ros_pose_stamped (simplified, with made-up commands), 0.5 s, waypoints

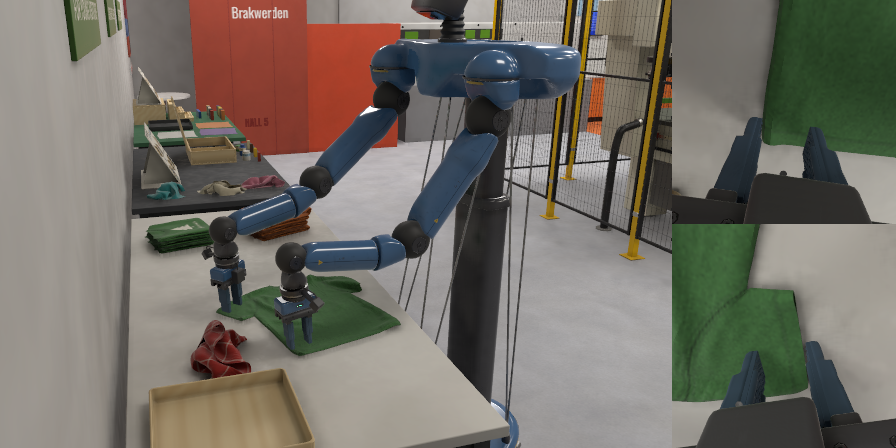R 660 -134 37, -6 -3 -100, 87 49 -7, 37. L 588 146 36, -7 0 -100, -100 0 7, 37. Base. Camera 1197 1412 800, -47 -83 -31, -87 49 0
right_pose: {position: {x: 0.6602, y: -0.1339, z: 0.0368}, orientation: {x: -0.505, y: -0.862, z: 0.030, w: 0.019}}
right_gripper: {position: 0.0372}
left_pose: {position: {x: 0.5882, y: 0.1463, z: 0.0361}, orientation: {x: 0.708, y: -0.705, z: -0.025, w: 0.027}}
left_gripper: {position: 0.0372}
base: {forward: 0.0000, left: 0.0000, turn_left: 0.000}

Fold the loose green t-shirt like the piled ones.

right_pose: {position: {x: 0.6595, y: -0.1343, z: 0.0183}, orientation: {x: -0.505, y: -0.862, z: 0.030, w: 0.019}}
left_pose: {position: {x: 0.5898, y: 0.1471, z: 0.0166}, orientation: {x: 0.708, y: -0.705, z: -0.025, w: 0.026}}
base: {forward: 0.0000, left: 0.0001, turn_left: 0.001}
